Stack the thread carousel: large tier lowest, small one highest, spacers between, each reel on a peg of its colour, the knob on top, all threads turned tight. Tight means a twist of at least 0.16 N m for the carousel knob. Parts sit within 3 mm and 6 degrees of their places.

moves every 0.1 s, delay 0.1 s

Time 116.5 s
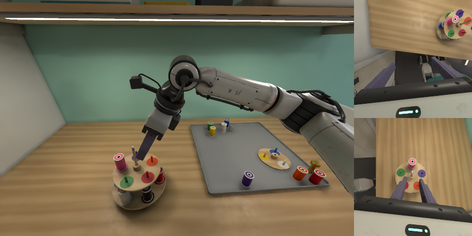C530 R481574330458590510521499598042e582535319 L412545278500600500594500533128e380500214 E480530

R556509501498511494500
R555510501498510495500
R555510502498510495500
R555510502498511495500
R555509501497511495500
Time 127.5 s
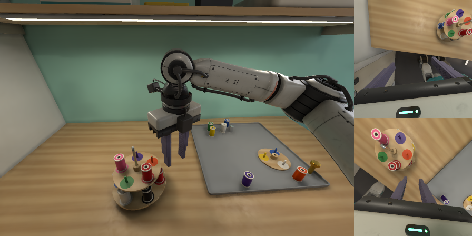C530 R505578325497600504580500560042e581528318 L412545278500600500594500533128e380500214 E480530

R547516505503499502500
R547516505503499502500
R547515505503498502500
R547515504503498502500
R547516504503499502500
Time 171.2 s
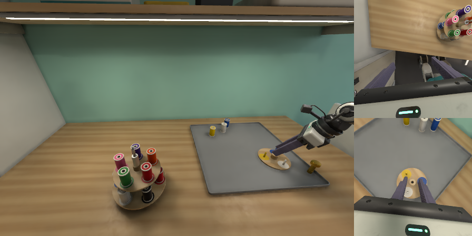C530 R612606361470589536576500564039e635541262 L412545278500600500594500533128e380500214 E480530

R501516500
R500510500
hold
hold
hold
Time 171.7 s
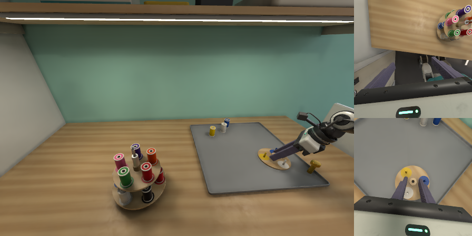C530 R612611361470588536577500564039e635541262 L412545278500600500594500533128e380500214 E480530

R500500500500500500477
hold
hold
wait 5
R500493500
R498485500
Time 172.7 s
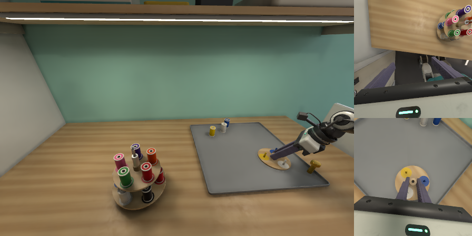C530 R612611361470589536576500564025e635541262 L412545278500600500594500533128e380500214 E480530

R485477497500499500500
R470473493
R459476491500498500500
R452480489e500503501 Le499500500
R449482489500498501500
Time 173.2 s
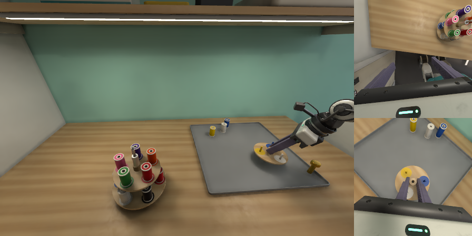C530 R597599358470589535575499566025e635541261 L412545278500600500594500533128e380500214 E480530

R449481489500498501500
R449482488500498501500
R449482488500498500500
R449482489499498500500
R449482489499498501500
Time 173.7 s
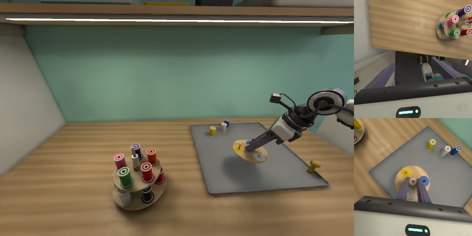C530 R569589351469589535573499568025e633540270 L412545278500600500594500533128e380500214 E480530

R449482489500498501500
R449482489500498501500
R449482488500498500500
R449482488500498500500e478490535
R449482488500498501500e474486535
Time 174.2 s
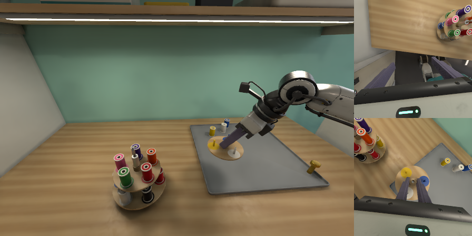C530 R540579345467589533571500571025e623537288 L412545278500600500594500533128e380500214 E480530

R450481489500497501500e470486535
R450482489e466487535
R449482489500498500500e462483533
R449482489500498500500
R450482489500498501500
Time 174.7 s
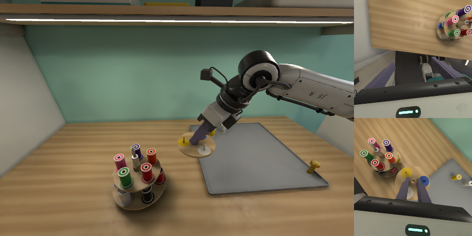C530 R511569339466589532568500573025e603528308 L412545278500600500594500533128e380500214 E480530

R452483489
R456484490501498501500
R468488492
R481493495
R492496499
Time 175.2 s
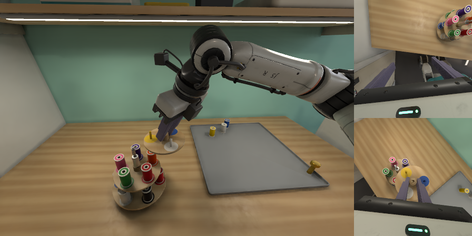C530 R489561334465588531566500575025e584522316 L412545278500600500594500533128e380500214 E480530

R498499500
hold
R500500500
R499500500
R494500499
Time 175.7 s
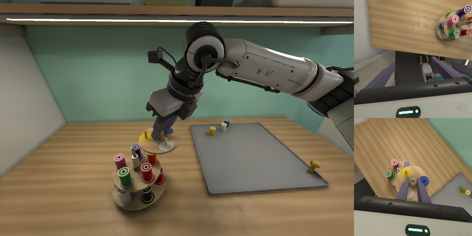C530 R488560334465588531566500575025e584522316 L412545278500600500594500533128e380500214 E480530

R487500497
R474500494
R465501492e466490505
R466502492
R472501493
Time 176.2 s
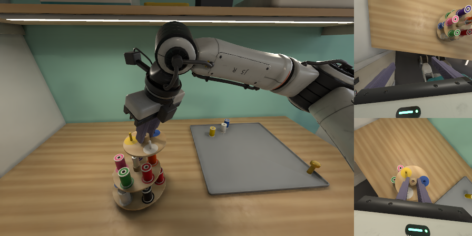C530 R474561331465588531566500575025e570518318 L412545278500600500594500533128e380500214 E480530

R481502495
R488504497
R494507499
R499509500
R500510500
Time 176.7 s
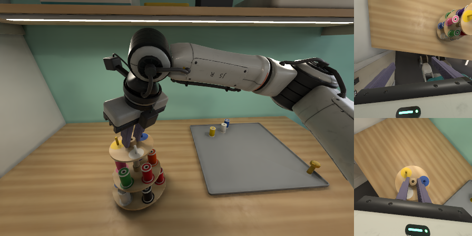C530 R467564330465588531566500575025e564519319 L412545278500600500594500533128e380500214 E480530

R500511500
R501516500
R501520500
R500516500
R500510500500500500514
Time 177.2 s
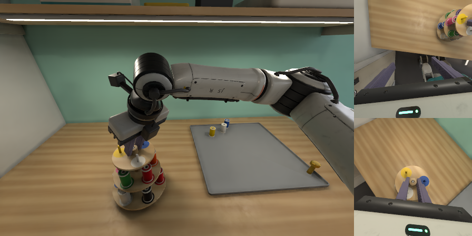C530 R467573330465588531566500575025e565523320 L412545278500600500594500533128e380500214 E480530

R500505500
hold
hold
hold
hold
R500493500
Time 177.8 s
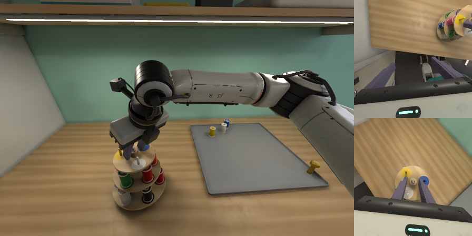C530 R467574330465588531566500575039e565524320 L412545278500600500594500533128e380500214 E480530

R502484501
R511474506
R522470513
R532481523
R539497531
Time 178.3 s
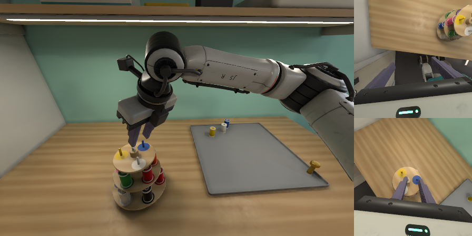C530 R476562336464588531566500575039e573521319 L412545278500600500594500533128e380500214 E480530

R540509535499501500500e537510493
R539514536500501500503e534512492
R538517537500501499500
R537520536500502499500
R537520536
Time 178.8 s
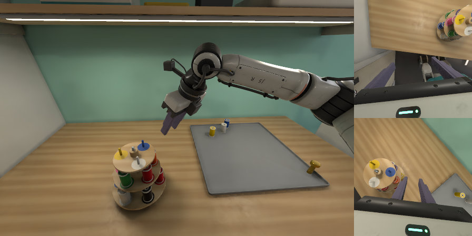C530 R498570356465588531567500574040e592529314 L412545278500600500594500533128e380500214 E480530

R537520536
R536520536500501500500
R536520536500502500500
R536519536
R537519536501502500500
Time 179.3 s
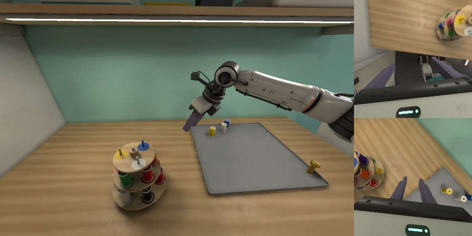C530 R519581376466589531569501573042e601536310 L412545278500600500594500533128e380500214 E480530

R537519537
R537519537e502505499
R537520536500501500500
R536520536501502500500
R534518534
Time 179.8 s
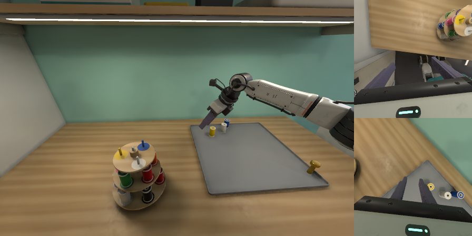C530 R540592396466588533570501571042e602540310 L412545278500600500594500533128e380500214 E480530

R531516531
R522512523500501499500
R513508514
R506503507
R502500502501501500500
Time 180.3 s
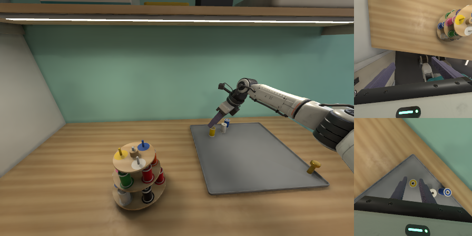C530 R551598406467589533571501570042e596543313 L412545278500600500594500533128e380500214 E480530

R500499500
hold
hold
hold
R500506500
R500513500
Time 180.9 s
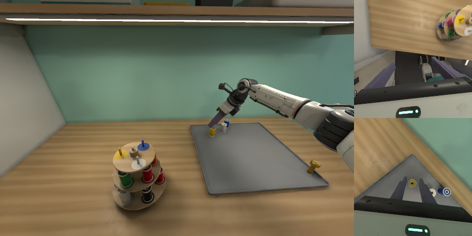C530 R551598406467588534572500570042e597543313 L412545278500600500594500533128e380500214 E480530

R500520500
R500524500
R499520500
R500512500
R500505500
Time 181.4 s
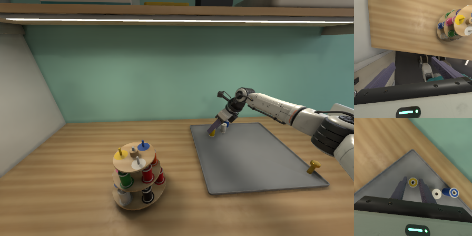C530 R551608406467588533572500570042e597547312 L412545278500600500594500533128e380500214 E480530

hold
hold
R500500500500500500481
hold
hold
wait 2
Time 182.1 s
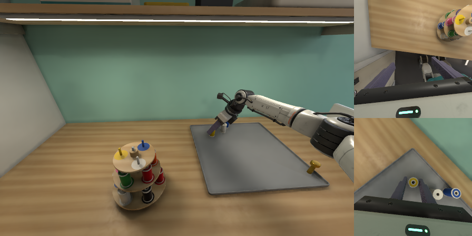C530 R551609406467588534572500570030e597547312 L412545278500600500594500533128e380500214 E480530

hold
hold
R500500500500500500493
R500500500500500500504
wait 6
R500493500
R499486499
R491477492500499500500
R482472484
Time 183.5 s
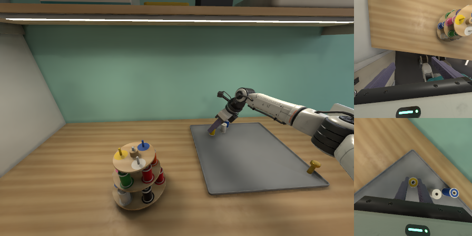C530 R550605406467588534572500570030e598545312 L412545278500600500594500533128e380500214 E480530

R474472476500498500500
R468475471500497500500
R465477469499497500500e505488497 Le500500500
R465477468499497500500
R465478468499497500500
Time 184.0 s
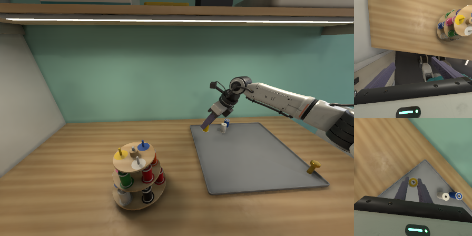C530 R534590391466588533569499573030e602539310 L412545278500600500594500533128e380500214 E480530

R465477469
R465477469500497500500
R464477468500497500500
R465477469499497501500
R465478469499497500500
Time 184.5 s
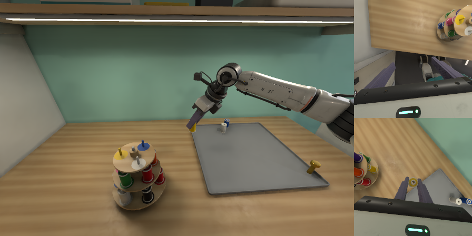C530 R514577374465588531565499576030e598534312 L412545278500600500594500533128e380500214 E480530

R465477469500497500500e483485507
R465477469500497500500e482482506
R465477469e479485507
R465478469499498500500e476486507
R465478469499497500500
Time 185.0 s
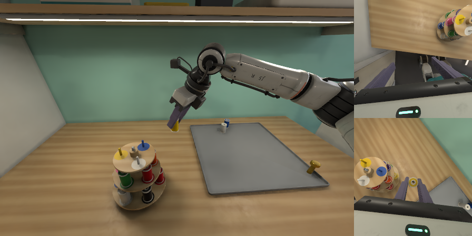C530 R494565357463588529562500579030e586525316 L412545278500600500594500533128e380500214 E480530

R465479468500497500500
R463484467500497501500
R462489467500497501500
R463497470500497500500
R467504474500497500500
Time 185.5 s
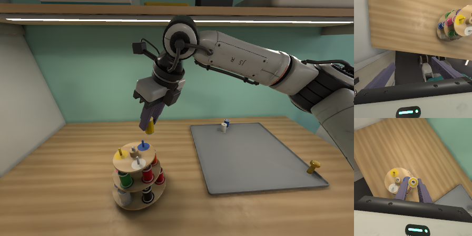C530 R474556339462588527557500582030e569518318 L412545278500600500594500533128e380500214 E480530

R477507482
R487507489
R494504495
hold
R500500500
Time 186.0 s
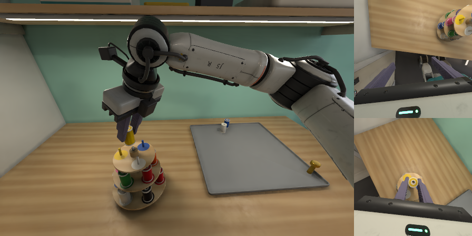C530 R464559332461588526556500583030e563518319 L412545278500600500594500533128e380500214 E480530

hold
R500500500
R494501499
R488501498
R485502497
R484502497
